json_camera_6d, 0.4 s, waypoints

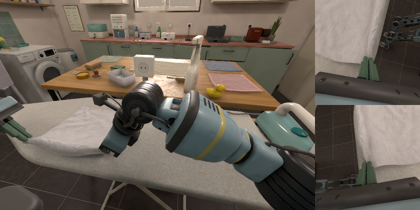R -146 124 368, -57 63 52, 14 -56 82, 1. L -421 101 402, 44 77 46, -13 56 -82, 2. Camera 1322, 0 -82 -57
{"right": {"position": [-0.146, 0.124, 0.368], "rotation": [-0.808, -0.542, -0.231, 0.139, -0.556, 0.820], "gripper": 0.001}, "left": {"position": [-0.421, 0.101, 0.402], "rotation": [0.887, -0.300, -0.351, -0.133, 0.561, -0.817], "gripper": 0.002}}

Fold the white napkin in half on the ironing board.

{"right": {"position": [-0.134, 0.129, 0.317], "rotation": [-0.811, -0.544, -0.216, 0.154, -0.555, 0.817], "gripper": 0.000}, "left": {"position": [-0.409, 0.106, 0.352], "rotation": [0.899, -0.259, -0.353, -0.160, 0.557, -0.815], "gripper": 0.000}}
